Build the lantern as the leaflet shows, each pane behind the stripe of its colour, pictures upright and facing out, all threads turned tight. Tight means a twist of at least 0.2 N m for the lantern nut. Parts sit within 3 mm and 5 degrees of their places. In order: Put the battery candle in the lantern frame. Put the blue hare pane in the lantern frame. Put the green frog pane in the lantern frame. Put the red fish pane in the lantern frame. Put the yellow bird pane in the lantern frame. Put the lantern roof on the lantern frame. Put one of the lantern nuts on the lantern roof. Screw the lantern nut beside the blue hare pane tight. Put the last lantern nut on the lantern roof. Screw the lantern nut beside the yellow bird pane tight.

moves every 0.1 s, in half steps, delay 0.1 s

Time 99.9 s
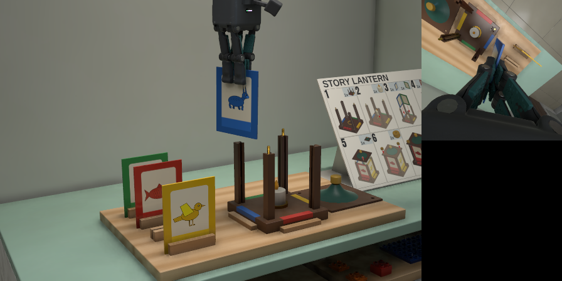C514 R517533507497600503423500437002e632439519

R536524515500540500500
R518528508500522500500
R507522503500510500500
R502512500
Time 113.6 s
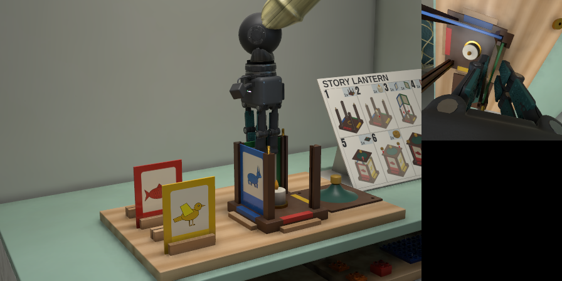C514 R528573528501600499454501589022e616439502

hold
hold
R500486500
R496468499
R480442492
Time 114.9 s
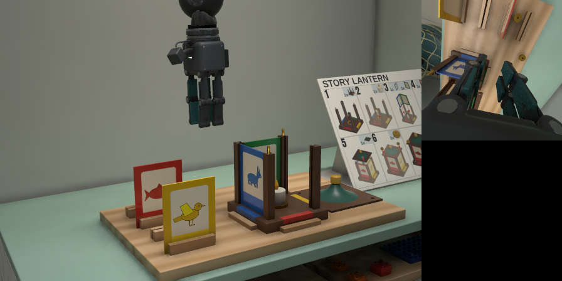C514 R492555515501600500454501589030e596450491

R409564466500498502500
R436560477
R462542486
R484520491
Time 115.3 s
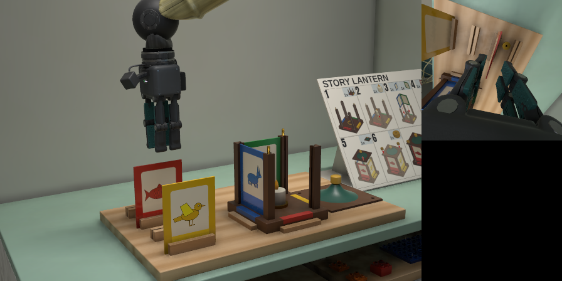C514 R475566509501600500453501588030e583462489

R495508497
hold
hold
R500512502
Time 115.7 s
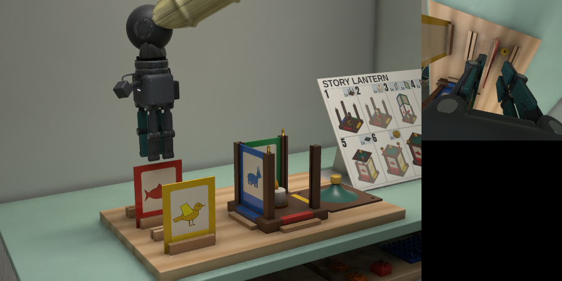C514 R474568508500600500453500588030e582463489

R500524502
R500532500
R500532500
R502532500
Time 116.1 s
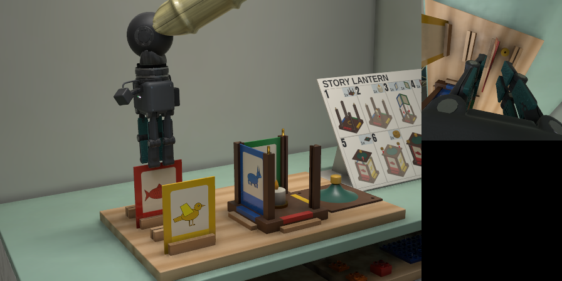C514 R474573509500600500453500588030e581465490

R502530500
R500518500
R500504500500502502500
R500498500
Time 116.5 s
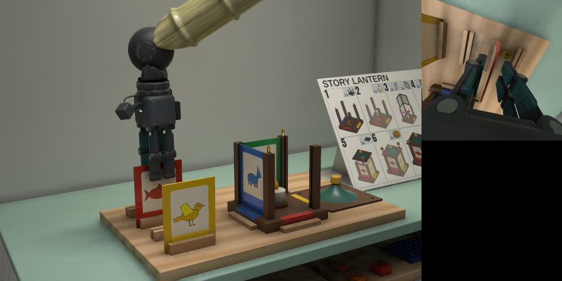C514 R474578509500600500453500588030e580466490

R500498500500500500470
hold
hold
hold
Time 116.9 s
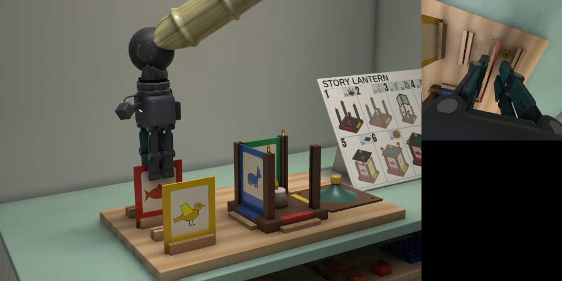C514 R474578509500600500454500589002e580466490

hold
hold
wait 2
R500486500
R502468500e513488505
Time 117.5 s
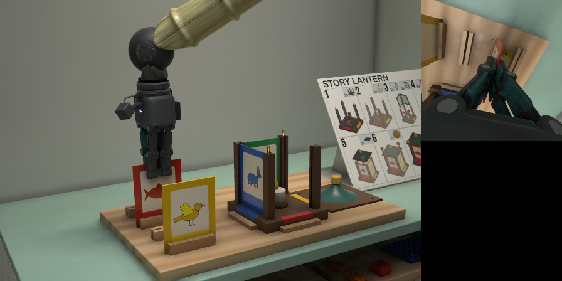C514 R474578509500600500454500589002e580466490

R512440499
R524416499
R550396495
R574390492500500498500e579418487
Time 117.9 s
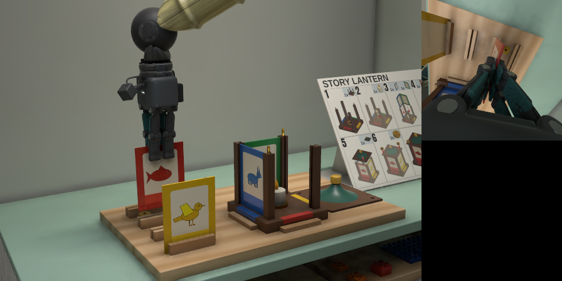C514 R478564509500600500454500589002e589456488

R596388490e595412486
R608392489501500496500e605414482
R614404490
R614424488
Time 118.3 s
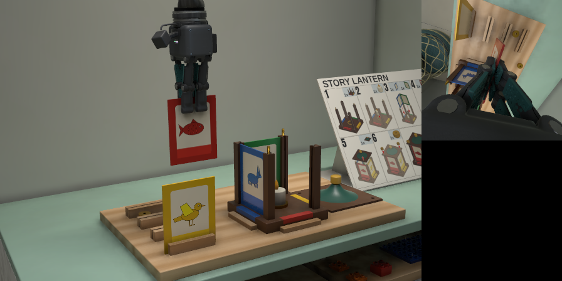C514 R498540507500600501453499589002e611437484

R614454490499502494500
R612478490e591454487
R610494489501500496500e588462490
R602500491501500496500e579468489
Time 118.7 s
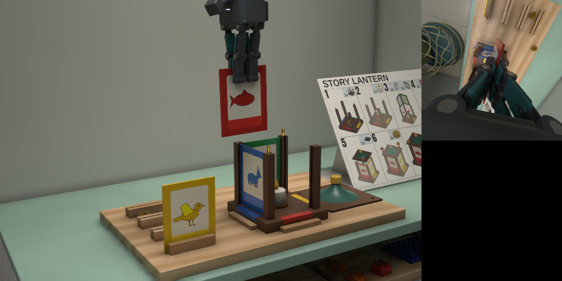C514 R523532505502600501454500589002e632426481

R582510493
R556520496
R530530498
R512530498
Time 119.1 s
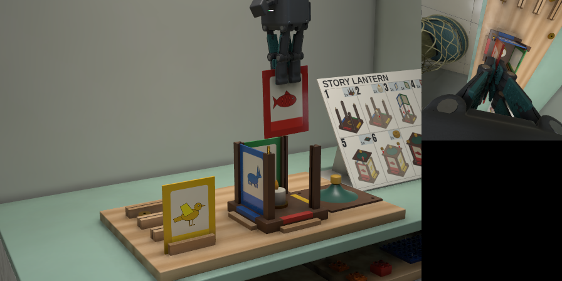C514 R538535503503600501454500589002e641423479

R504520499
hold
hold
R500498500
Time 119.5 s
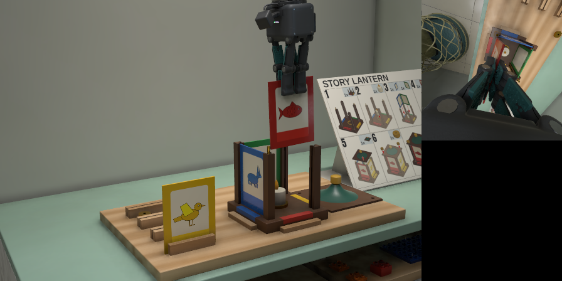C514 R539538503503600501454500589002e640423479

hold
R500502498
R500506498502500500500
R500508498
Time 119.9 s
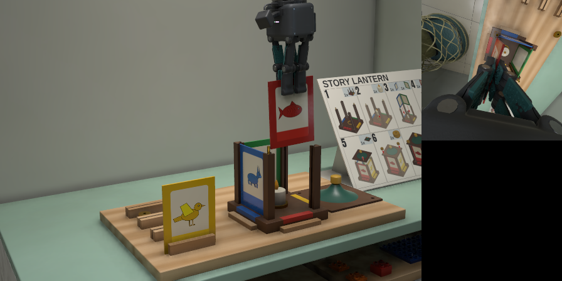C514 R539538503503600501454500589002e640423479

R500508498
R500508500
R498508500
R498508498
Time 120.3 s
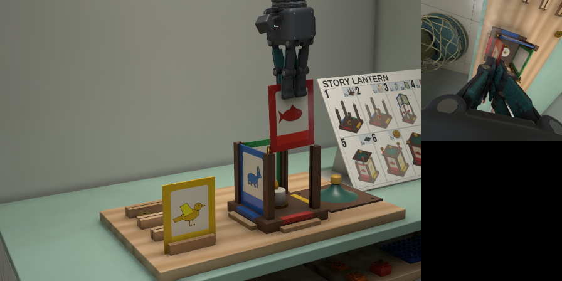C514 R539540503504600502454500589002e639424478

R500510500
R504514501498500502500
R507520503497500505500e507500523
R507532503497500505500
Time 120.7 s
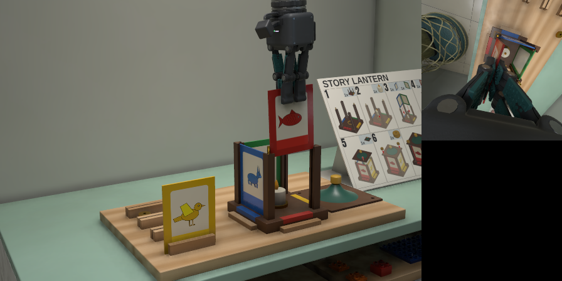C514 R539543503503600501454500589002e639424480

R505544503497500505500
R500556500
R500566500
R500570500e462518512
